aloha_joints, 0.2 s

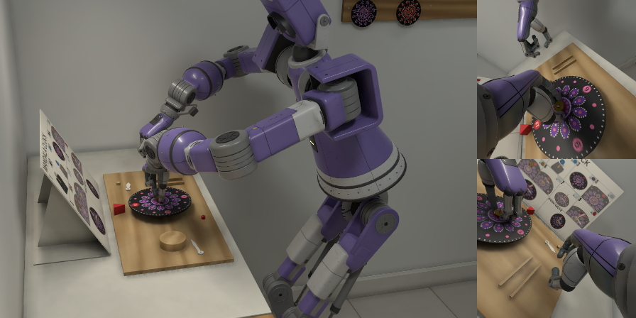R joints 48 74 -41 122 48 -52 35, 449 -277 87, 0 0 -100, 97 26 0, 13, tips 17 27 106, 17 67 108, 6 44 74, -10 40 66. L joints 99 21 -97 87 90 -44 -25, 468 -76 56, 0 2 -100, -6 100 2, 24, tips 15 -27 124, 24 -67 125, 7 -66 125, -10 -41 58. Torso joints 444. Base. Camera 727 1611 921, -26 -88 -40, -96 27 3
[1.722, 0.366, -1.686, 1.526, 1.577, -0.761, -0.440, 0.25, 0.015, -0.027, 0.124, 0.024, -0.067, 0.125, 0.007, -0.066, 0.125, -0.010, -0.041, 0.058, 0.831, 1.297, -0.711, 2.134, 0.846, -0.907, 0.607, 0.13, 0.017, 0.027, 0.106, 0.017, 0.067, 0.108, 0.006, 0.044, 0.074, -0.010, 0.040, 0.066, 0.444, 0.000, 0.000, 0.000]

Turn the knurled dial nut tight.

[1.719, 0.408, -1.708, 1.687, 1.146, -0.732, 0.220, 0.27, 0.015, -0.027, 0.124, 0.024, -0.067, 0.125, 0.007, -0.067, 0.125, -0.010, -0.041, 0.063, 0.833, 1.300, -0.709, 2.137, 0.849, -0.909, 0.608, 0.14, 0.017, 0.027, 0.107, 0.017, 0.067, 0.108, 0.006, 0.044, 0.075, -0.010, 0.040, 0.067, 0.443, 0.000, 0.000, 0.000]
